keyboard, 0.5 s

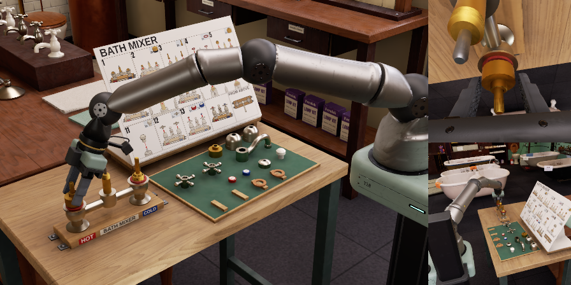R -343 746 1160, -40 88 -25, 53 1 -85, 48. Base. Camera 1680, -1 47 89, 100 1 0

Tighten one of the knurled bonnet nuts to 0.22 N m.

> e2 x14
